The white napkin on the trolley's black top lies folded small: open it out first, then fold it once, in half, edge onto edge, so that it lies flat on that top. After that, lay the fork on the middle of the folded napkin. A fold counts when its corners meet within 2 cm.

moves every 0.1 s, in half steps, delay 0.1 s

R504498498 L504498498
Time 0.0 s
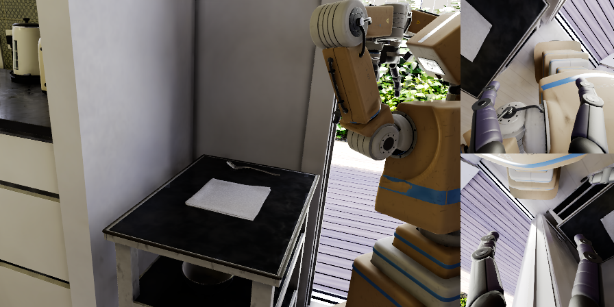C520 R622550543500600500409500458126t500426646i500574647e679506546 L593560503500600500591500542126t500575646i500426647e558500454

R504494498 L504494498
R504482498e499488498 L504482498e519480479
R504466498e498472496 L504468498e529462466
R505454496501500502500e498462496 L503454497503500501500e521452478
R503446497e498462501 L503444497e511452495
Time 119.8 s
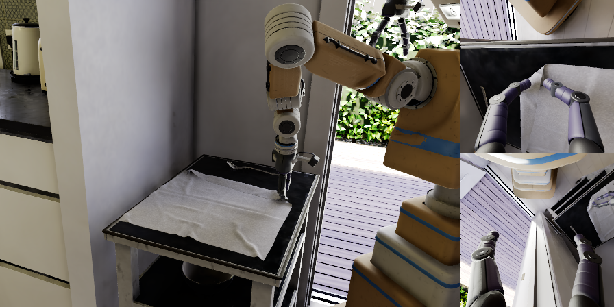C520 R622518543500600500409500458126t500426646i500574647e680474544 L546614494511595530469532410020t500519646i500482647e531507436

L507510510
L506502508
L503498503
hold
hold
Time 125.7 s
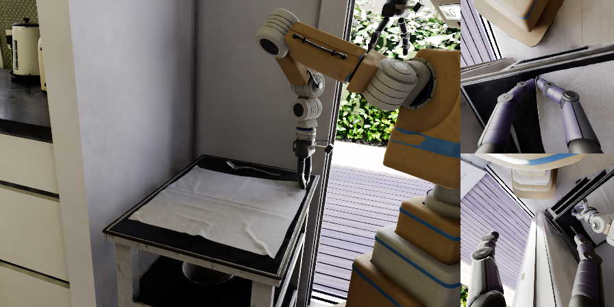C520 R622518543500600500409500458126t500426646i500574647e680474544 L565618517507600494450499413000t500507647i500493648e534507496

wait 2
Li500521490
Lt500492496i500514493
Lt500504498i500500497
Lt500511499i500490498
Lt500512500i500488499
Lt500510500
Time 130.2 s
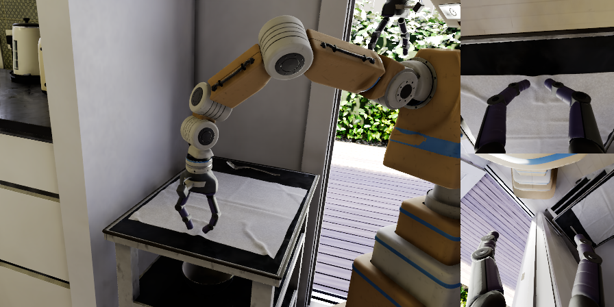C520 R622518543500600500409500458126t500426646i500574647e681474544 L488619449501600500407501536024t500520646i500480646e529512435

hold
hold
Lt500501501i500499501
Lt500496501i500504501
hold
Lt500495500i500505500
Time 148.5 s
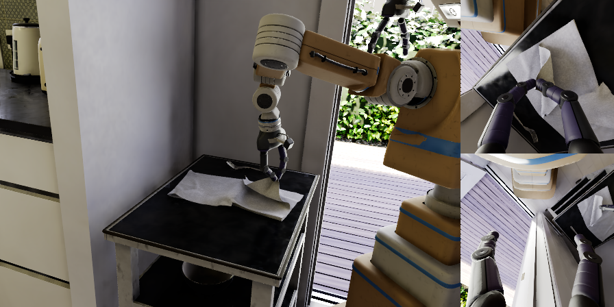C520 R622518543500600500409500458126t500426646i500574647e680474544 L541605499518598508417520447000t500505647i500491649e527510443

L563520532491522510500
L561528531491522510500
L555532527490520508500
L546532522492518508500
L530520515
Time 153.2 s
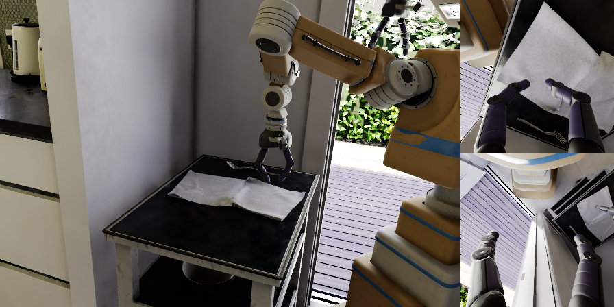C520 R622518543500600500409500458126t500426646i500574647e680474544 L536607500505600501401505484024t500521646i500480646e527503459

L408498461508532508500
L410500462509530507500
L417506463507524506500
L428510468504518505500
L433518470502514506500
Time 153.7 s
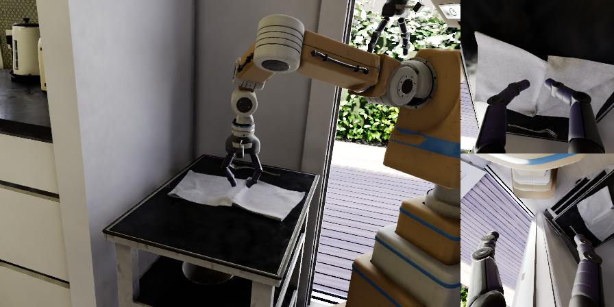C520 R622518543500600500409500458126t500426646i500574647e681474544 L513608491503600508401502510025t500521646i500480646e527511442

L441522473502512504500
L463514483
L489502494
hold
hold
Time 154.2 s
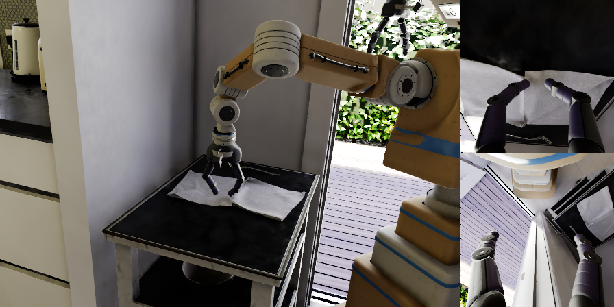C520 R622518543500600500409500458126t500426646i500574647e681474544 L503613487502600509401501517025t500521646i500480646e527513442

L504496498501500502500
hold
L503506497503500501500
L502522495506500500500
L502530495
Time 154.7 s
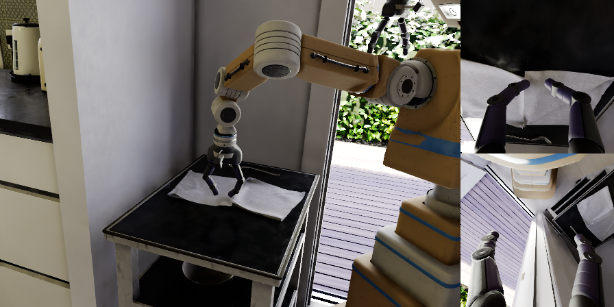C520 R622518543500600500409500458126t500426646i500574647e681474544 L503614487502599510401500517025t500521646i500480646e527513441

L502526495504500498500
L503518497
L503514497
L504510498
L504504498
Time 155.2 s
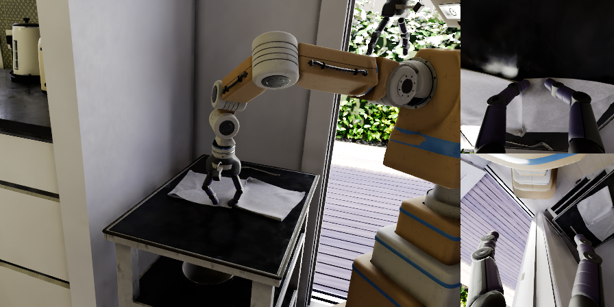C520 R622518543500600500409500458126t500426646i500574647e681474544 L503621486503599512401501517025t500521646i500480646e526518440

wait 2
Lt500496500i500504500
hold
Lt500496500i500504500
Lt500496500i500504500
Lt500496500i500504500
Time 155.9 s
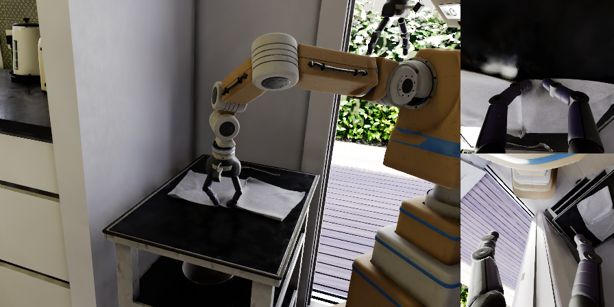C520 R622518543500600500409500458126t500426646i500574647e680474544 L502621486502599513401500517018t500517646i500483646e526519440

Lt500496500i500504500
Lt500496500i500504500
Lt500496500i500504500
Lt500496500i500504500
Lt500496500i500504500
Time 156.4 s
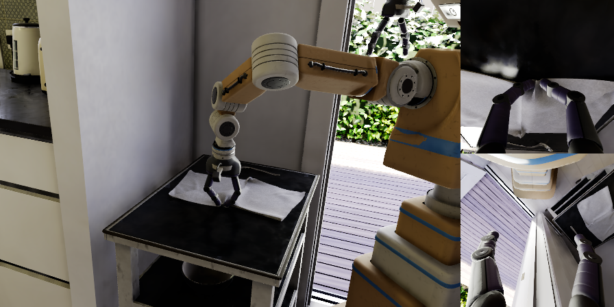C520 R622518543500600500409500458126t500426646i500574647e680474544 L502621486502599513401500517007t500512646i500488646e526519440

Lt500496500i500504500
Lt500496500i500504500
Lt500496500i500504500
Lt500495500i500505500
Lt500494500i500506500
Lt500497499i500503499
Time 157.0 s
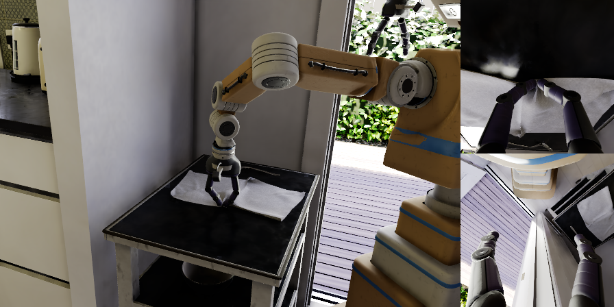C520 R622518543500600500409500458126t500426646i500574647e680474544 L502621486502599513401500517000t500508647i500492647e526519440

Lt500492496i500511495
L506502498500500500500t500487494i500517492
Lt500485493i500521490
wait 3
L503488501
L502478504
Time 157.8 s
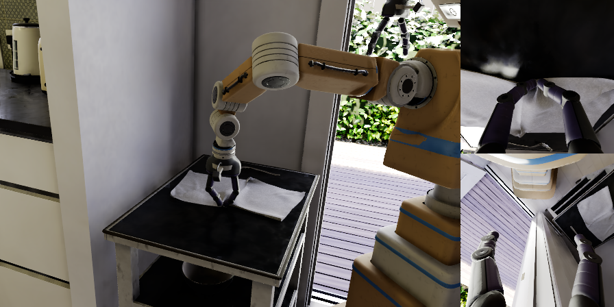C520 R622518543500600500409500458126t500426646i500574647e680474544 L502621486502599512401500517000t500508647i500492648e526519440

L498470505
L499468507t500486494i500518492
L499466507t500490496i500513495
L500470504t500491496i500512495
L500480504
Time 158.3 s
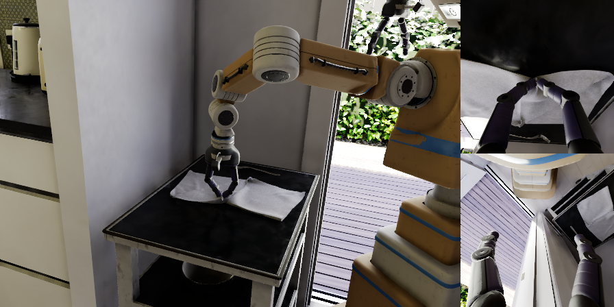C520 R622518543500600500409500458126t500426646i500574647e681474544 L501614488502599512401500517000t500508647i500492648e526516441

L502490499
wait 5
L503496497
hold
hold
hold
L496486510501486502500e498498510
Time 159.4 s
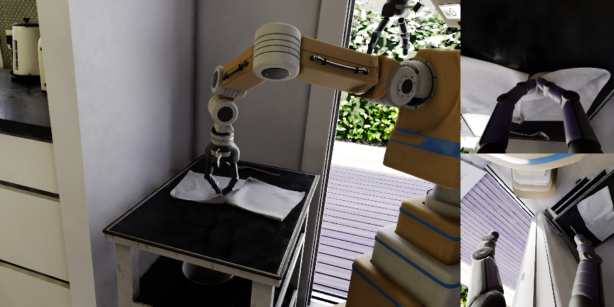C520 R622518543500600500409500458126t500426646i500574647e681474544 L501612489502599512401500517000t500508647i500492648e527514441

L490476522501472502500
L486472530503466501500
L485474530503464503500
L483476531503464503500
L484478533503464503500
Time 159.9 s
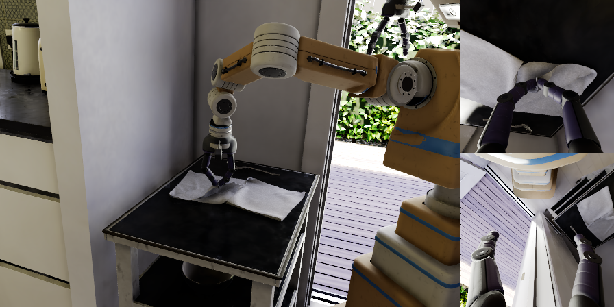C520 R622518543500600500409500458126t500426646i500574647e681474544 L498608495498599514400499494000t500508647i500492648e526514443

L484482533503466503500
L482486536503466503500
L482488536503466503500
L483490537503466503500
L483492537503464503500
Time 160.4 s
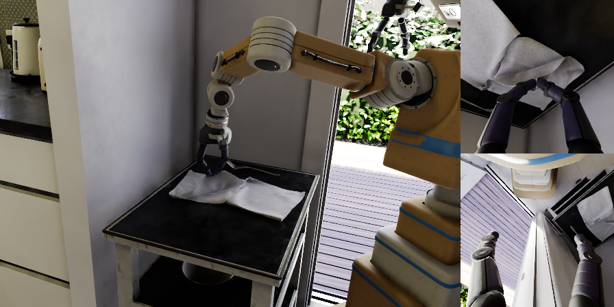C520 R622518543500600500409500458126t500426646i500574647e681474544 L492604504491599514407497463000t500508647i500492648e525511451

L483494537503466503500
L481496538505466502500
L481498538510466502500
L483502537510466502500
L482504536510468502500
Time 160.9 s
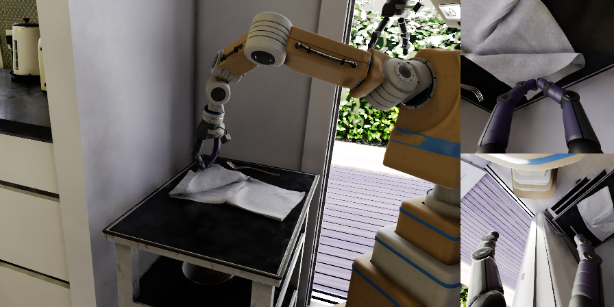C520 R622518543500600500409500458126t500426646i500574647e681474544 L487604515485598515424498435000t500508647i500492648e524510463

L482506536510468502500
L482508536510466502500
L482510536510466502500
L482514536510466502500
L484516535510466504500
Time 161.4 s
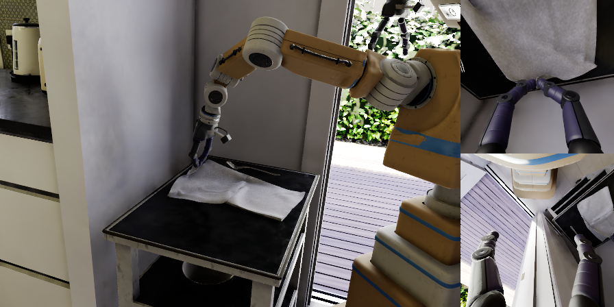C520 R622518543500600500409500458126t500426646i500574647e681474544 L481607525479596517447503415000t500508647i500492648e524513472

L483518531510466504500
L485518530510468502500
L486518530508470503500e508520551
L491510521505480502500
hold
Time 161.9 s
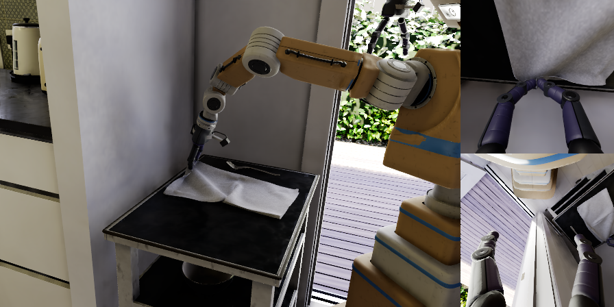C520 R622518543500600500409500458126t500426646i500574647e681474544 L476613534471594517475510404000t500508647i500492648e525518483

hold
hold
hold
hold
hold
L506498504
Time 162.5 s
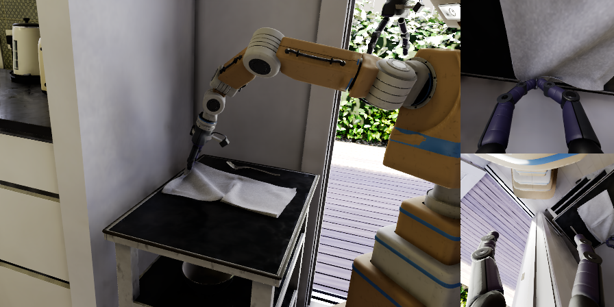C520 R622518543500600500409500458126t500426646i500574647e681474544 L476613535471594517478511403000t500508647i500492648e525518484

L507500512
L507502517
L508502514
L506500508
L503496503
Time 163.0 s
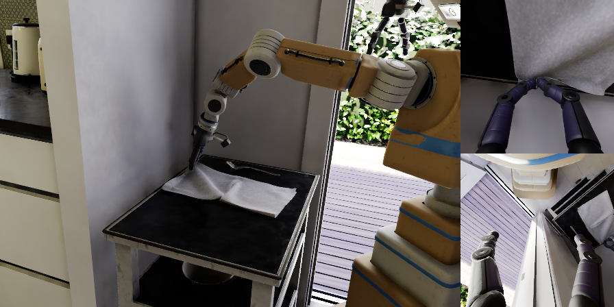C520 R622518543500600500409500458126t500426646i500574647e681474544 L477615538471594517478511403000t500508647i500492648e526519487

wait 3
Li500512495
Lt500496498i500506497
Lt500505498i500497498
Lt500511499i500490499
Lt500512499i500488499
Li500490500
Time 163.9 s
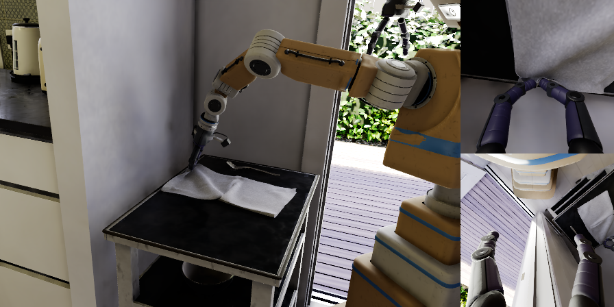C520 R622518543500600500409500458126t500426646i500574647e681474544 L477615538471594517478511403010t500514646i500488646e526519487

Lt500503500i500495500
hold
hold
hold
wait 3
L500504506506500504500
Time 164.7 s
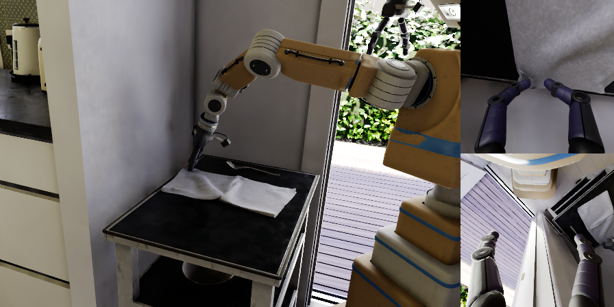C520 R622518543500600500409500458126t500426646i500574647e681474544 L477615538471594517478511403022t500520646i500481646e526519487

L499510513512500508500e500504500
L499510518513500510500e502502504
L500506522513502510500e503504512
L499504522512502508500e507502521
L499504522511502506500e509502527
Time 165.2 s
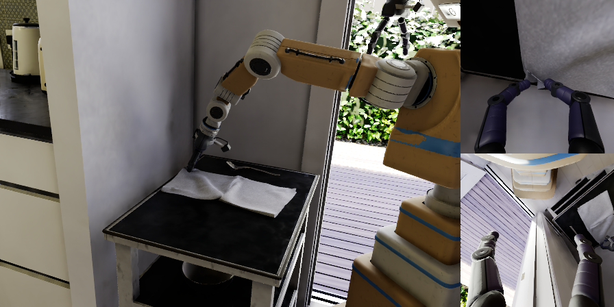C520 R622518543500600500409500458126t500426646i500574647e681474544 L476618543465590526476518405022t500520646i500481646e526519488

L499502522509500505500e514500533
L498500520509500505500e516500539
Le511502526
L501496502
hold
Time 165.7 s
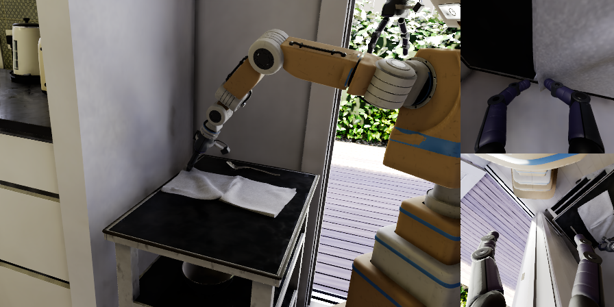C520 R622518543500600500409500458126t500426646i500574647e681474543 L475619548462587532475524406022t500520646i500481646e529518495

L502494499
hold
hold
hold
L504496500
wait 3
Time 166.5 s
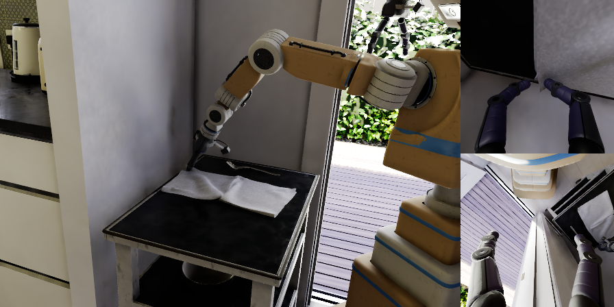C520 R622518543500600500409500458126t500426646i500574647e681474544 L475619549462587532475524406022t500520646i500481646e530518495

L510470487495506498500t500512500i500488500e496484486
L516448476490512496500t500524500i500476500e496462471
L522450469485520495500t500534500i500465500
L522468465483526496500t500526500
L522478460481530497500
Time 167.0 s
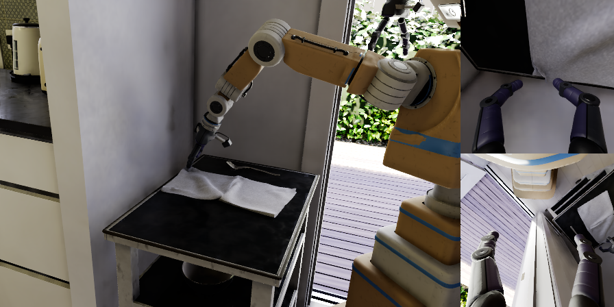C520 R622518543500600500409500458126t500426646i500574647e681474544 L477612544466589529468518407063t500541647i500462647e529511490

L523482458481532497500e496484476
L524484455481534495500e497484473
L524486455482534494500e502482484
L525488457481532495500e507480497
L525488457481532497500e503486492
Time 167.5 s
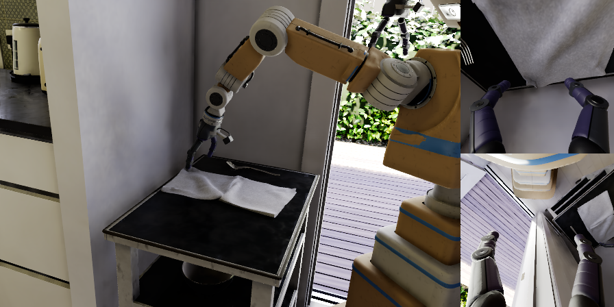C520 R622518543500600500409500458126t500426646i500574647e681474544 L483608533477595523442505419094t500556646i500445646e529505484

L525490457481532497500e501490487
L525494457482532494500
L525496461484534494500
L525498461489536494500
L526502463491536495500
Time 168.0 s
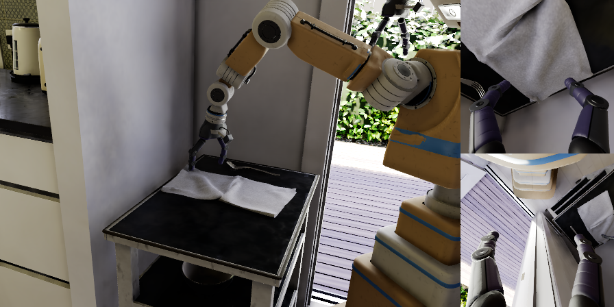C520 R622518543500600500409500458126t500426646i500574647e681474544 L489607522486598513420497440094t500556646i500445646e530500480

L526504463491536495500
L525506466489534494500
L524508464489534494500e495506493
L526508463489536494500e494506492
L526506463491536495500
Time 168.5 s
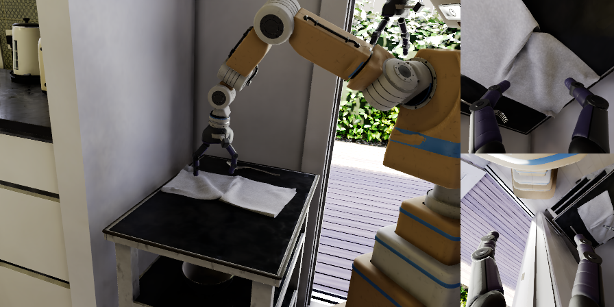C520 R622518543500600500409500458126t500426646i500574647e681474544 L496609512495600507405497469094t500556646i500445646e530499477

L526506463491536495500
L524506468491532495500
L516502480494520496500
L508498492497508499500
hold
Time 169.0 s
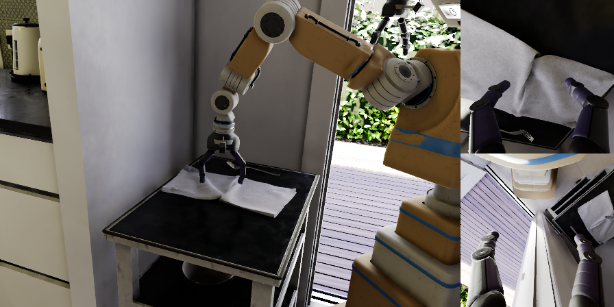C520 R622518543500600500409500458126t500426646i500574647e681474544 L501612504500600501400500497094t500556646i500445646e530498477

hold
L502518499
L502536499
L501536497
L502524499
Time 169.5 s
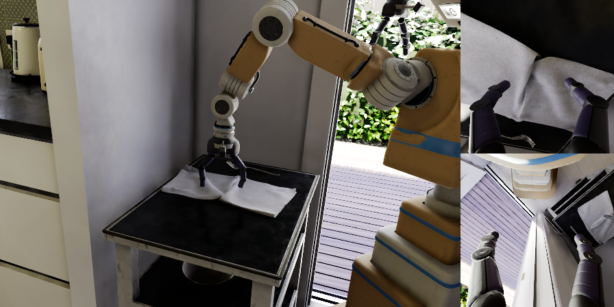C520 R622518543500600500409500458126t500426646i500574647e680474544 L501616504500600500400500498094t500556646i500445646e529501478

L504516498
L504512498
L502508499
L502500499
hold
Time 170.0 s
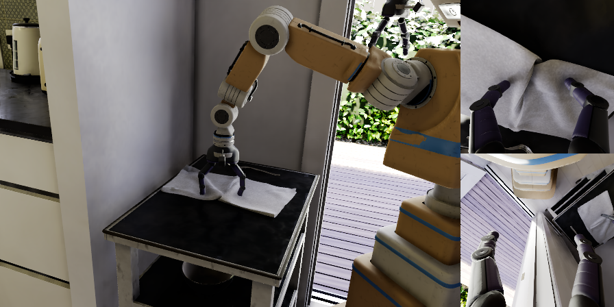C520 R622518543500600500409500458126t500426646i500574647e681474544 L501621504500600501400500498095t500556646i500444646e528505479

hold
hold
Lt500501499
hold
L502498499
hold
Lt500500501
hold
hold
Li500501501
L504500498
L504502498t500499500
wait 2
L506502498t500513499i500487500
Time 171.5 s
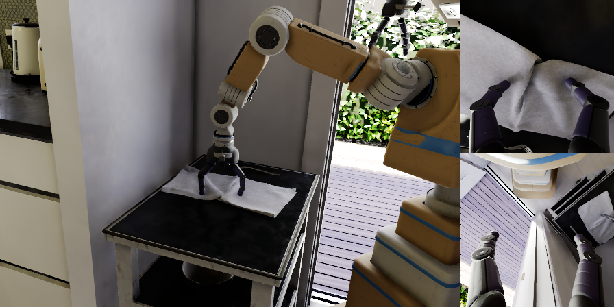C520 R622518543500600500409500458126t500426646i500574647e680474544 L501621504501600501400501498096t500557646i500444647e528505479

L509502496498502501500t500517499i500481499
L511502495498504501500t500519498i500479498
L511502495i500486497
L511500495500504500500t500503499i500492498
L511498495t500499500i500497499
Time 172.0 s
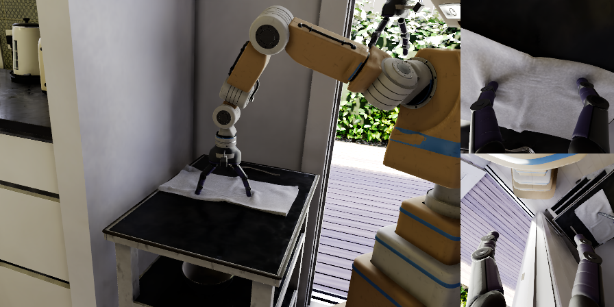C520 R622518543500600500409500458126t500426646i500574647e680474544 L503622503500600500400500500126t500576644i500423645e528505479

L511498495500504500500t500497501i500499500
L511496495t500496502i500506502
L511496495502504499500t500491503i500510504
L511498495t500487504i500517506
L511498495500504500500t500484504i500522506
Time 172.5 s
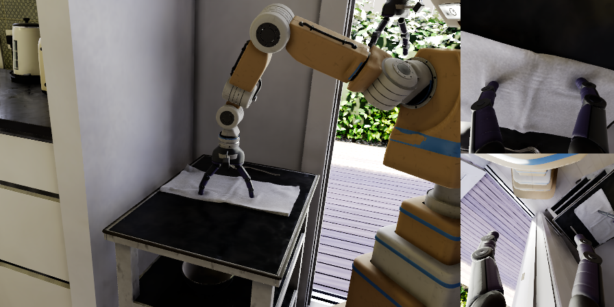C520 R622518543500600500409500458126t500426646i500574647e680474544 L505622503500600501400500504126t500573645i500425646e528504478

L511500495
Lt500491502
Lt500494501
Lt500498500i500506501
Lt500500499i500502500
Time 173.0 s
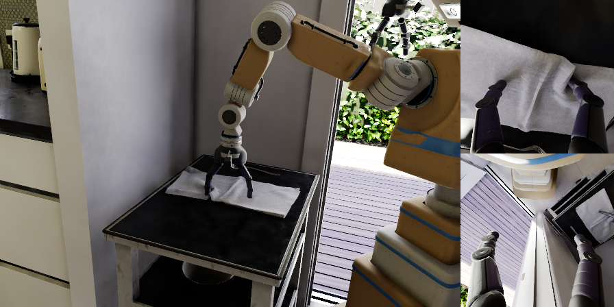C520 R622518543500600500409500458126t500426646i500574647e680474544 L507621502500600501400500505108t500561648i500437650e528503478

Li500501499
L503504497t500501499i500500499
Lt500504500i500498500
Lt500509500i500493499
Lt500511499i500490498
Lt500509499i500492498
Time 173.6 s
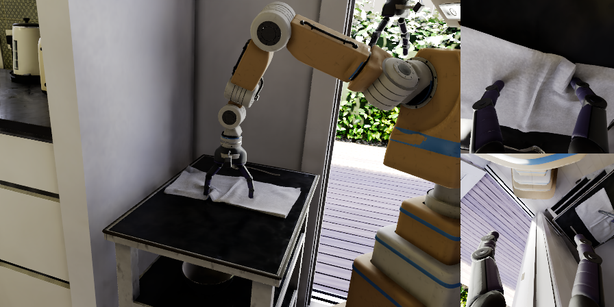C520 R622518543500600500409500458126t500426646i500574647e680474544 L507621502500600500400500505120t500568647i500432648e528503478

Lt500506499i500494499
hold
Li500498500
Lt500499500
Li500501500
L504498498t500498500i500502500
Lt500497501
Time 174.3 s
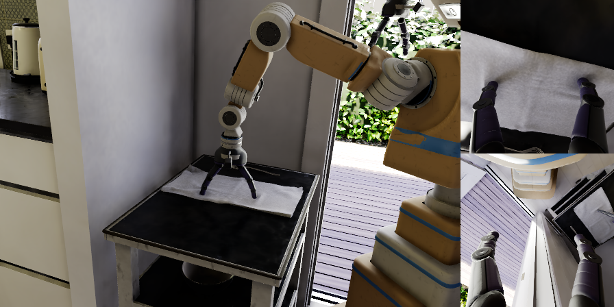C520 R622518543500600500409500458126t500426646i500574647e680474544 L507622502500600500400500505126t500577645i500423646e528503478

Li500502501
L504496498t500497501i500502501
Lt500497501i500503501
hold
Lt500498501
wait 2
L499472503t500494500i500506500
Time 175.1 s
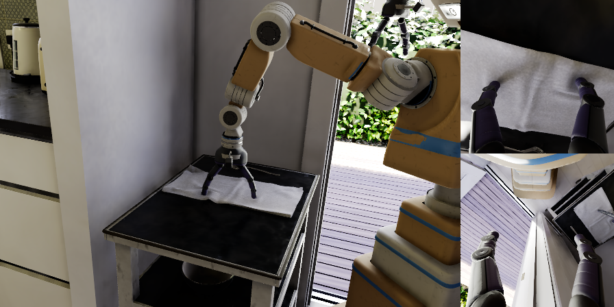C520 R622518543500600500409500458126t500426646i500574647e680474544 L507621502500600500400500505126t500574646i500426646e528503478

L494448507t500495500e508476484
L485448517503490503500t500496500e506482482
L478464525507478506500t500497500i500504500
L472474531508470508500t500497500i500505500
L469480535508466510500t500497500i500505500
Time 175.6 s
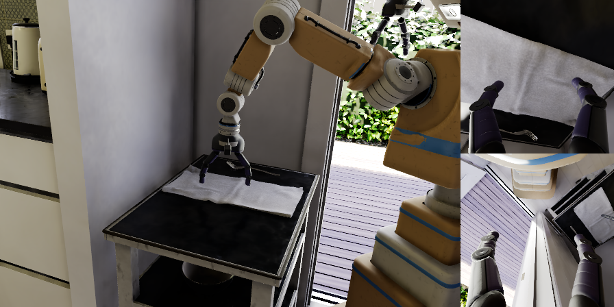C520 R622518543500600500409500458126t500426646i500574647e681474544 L503612506497600503400497495117t500567646i500434647e530499474

L468482537508466510500t500497500i500504500
L467482536510466509500t500497500i500504500
L469484535511468511500t500497500i500504500
L469486535509468511500t500497500i500504500
L469488535510466509500t500497500i500505500
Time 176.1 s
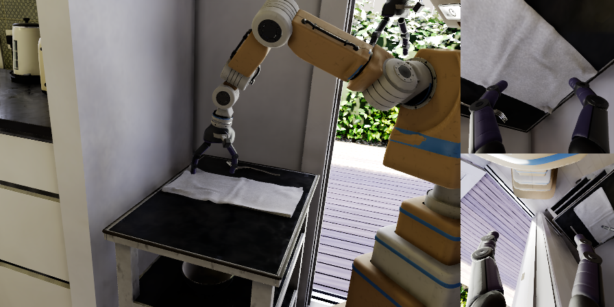C520 R622518543500600500409500458126t500426646i500574647e681474544 L494608516487599509407491464105t500562646i500441647e529500476

L470494532511466506500t500497500i500505500
L470498532513468505500t500497500i500505500
L472500531514468507500t500497500i500505500
L474502531514468507500t500497500i500505500
L474506531513468505500t500497500i500505500
